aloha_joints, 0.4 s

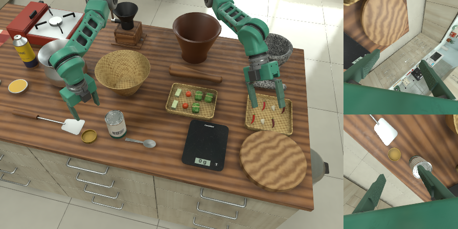R joints -5 -11 76 32 139 120 83, 506 -187 192, -1 0 -100, -88 47 1, 83. L joints 25 -54 52 110 151 74 97, 386 448 271, 58 41 -70, 39 62 68, 104. Torso joints 440. Base. Camera 1037 257 1019, -57 -13 -81, -23 97 1
[0.432, -0.943, 0.905, 1.913, 2.635, 1.295, 1.686, 1.00, -0.095, -0.192, 1.323, 0.552, 2.433, 2.087, 1.445, 0.80, 0.440, 0.000, 0.000, 0.000]

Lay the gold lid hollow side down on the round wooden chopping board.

[0.377, -0.922, 0.793, 1.919, 2.632, 0.939, 1.723, 1.00, -0.036, -0.076, 1.112, 0.484, 2.560, 1.846, 1.230, 0.80, 0.440, 0.000, 0.000, 0.000]
